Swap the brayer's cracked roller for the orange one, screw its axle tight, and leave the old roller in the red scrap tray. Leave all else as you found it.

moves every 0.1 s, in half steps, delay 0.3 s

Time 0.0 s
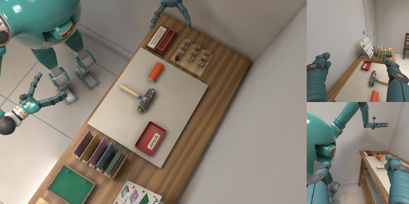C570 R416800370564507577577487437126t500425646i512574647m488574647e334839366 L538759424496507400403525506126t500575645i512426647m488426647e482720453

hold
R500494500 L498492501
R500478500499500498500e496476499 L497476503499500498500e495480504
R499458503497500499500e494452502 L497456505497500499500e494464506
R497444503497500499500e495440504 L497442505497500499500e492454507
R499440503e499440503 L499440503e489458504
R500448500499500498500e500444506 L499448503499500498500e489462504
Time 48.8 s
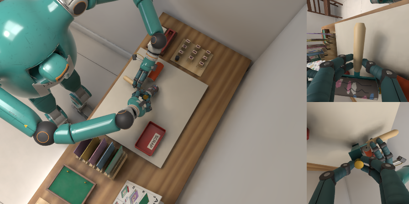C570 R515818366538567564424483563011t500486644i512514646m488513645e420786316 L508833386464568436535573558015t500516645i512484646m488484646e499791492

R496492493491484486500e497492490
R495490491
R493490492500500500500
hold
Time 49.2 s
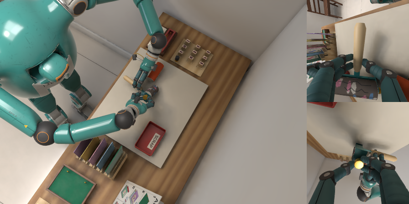C570 R515818365537567564408519534011t500486644i512515646m488513645e420786315 L508833385464568436536573558015t500516645i512484646m488484646e499791492

hold
hold
R496492493504508507500
R489482485509516514500
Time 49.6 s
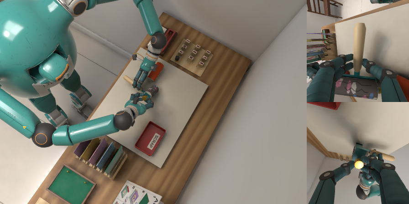C570 R514817364537567564408519534011t500486644i512515646m488513645e419785314 L508833385464568436536573558015t500516645i512484646m488484646e499791492

R485476478512520519500m500490496
R484474476513524523500
R484472476514524525500
R484472476516524524500t500520490i500483492m500487495
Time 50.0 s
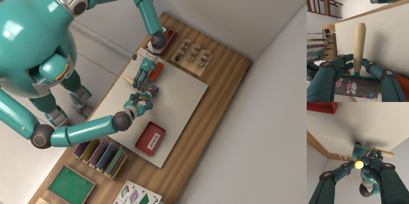C570 R512814361538567564411509544011t500486644i512515646m488513645e418784311 L508833385464568436536573558015t500516645i512484646m488484646e499791492

R485474478515526522500t500526486i500478490m500482493
R484474476513526523500t500526485i500478489m500481492
R484472476514524525500i500477489
R484472476516524524500
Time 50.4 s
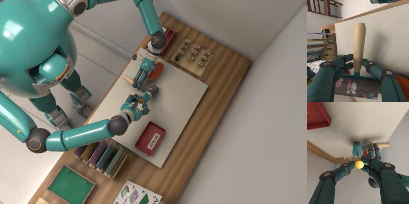C570 R509808357537567564419490558011t500486644i512515646m488513645e416783308 L508833385464568436536573558015t500516645i512484646m488484646e499791492

R484474476516526524500
R484474476513526523500e485482478 Lm500524489
R484472476513524523500e485478479
R483474478514524525500
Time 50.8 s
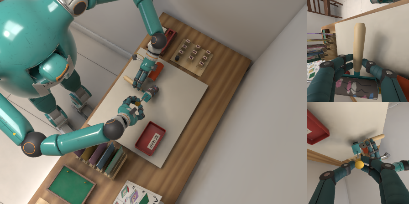C570 R506802351537567564438467571010t500487644i512515646m488513646e412780303 L508833385464568436535573558015t500516645i512484646m488484646e499791492

R476478484514526525500 L496502495509500495500
R468484491513526523500 L493506490520500490500
R461486495515524522500 L491504486527500485500
R458486500515524522500 L490506486529500485500
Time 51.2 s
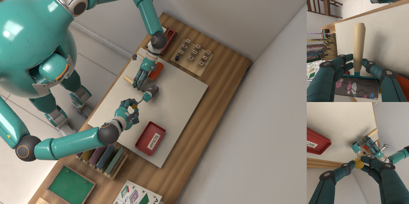C570 R502797346537568564457452576010t500487644i512515646m488513646e410777300 L508833385464568437536573558015t500516645i512484646m488484646e499791492

R459488502514526525500 L490508488528500483500
R458488505514526525500 L492510488530500482500
R458488505516524524500 L492510488530500482500
R459488502515524522500 L492510488528500483500
